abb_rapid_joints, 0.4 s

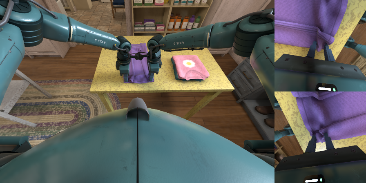R joints 94 15 -119 74 -76 64 141, 520 -80 818, -2 1 -100, 100 6 -2, 28. L joints 100 10 -129 76 -68 58 149, 513 67 817, 0 1 -100, -100 -4 0, 26. Torso joints 365. Base. Head 0 56. Camera 99 0 1281, 56 0 -83, 0 -100 0
T_ROB_R: MoveAbsJ [94.1,15.3,-119.3,74.3,-76.0,64.4,140.8], vmax, fine, tool0;
T_ROB_R: g_MoveTo 28.0;
T_ROB_L: MoveAbsJ [99.9,10.0,-129.3,76.0,-68.4,57.6,148.7], vmax, fine, tool0;
T_ROB_L: g_MoveTo 26.5;
Set_torso [365.0];
Set_base [0.0,0.0,0.0];
Set_head [0.1,56.1];

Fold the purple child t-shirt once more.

T_ROB_R: MoveAbsJ [93.9,15.0,-119.6,74.1,-76.3,64.5,140.9], vmax, fine, tool0;
T_ROB_R: g_MoveTo 22.8;
T_ROB_L: MoveAbsJ [99.7,10.0,-129.4,76.0,-68.5,57.3,148.7], vmax, fine, tool0;
T_ROB_L: g_MoveTo 23.4;
Set_base [0.0,0.2,0.0];
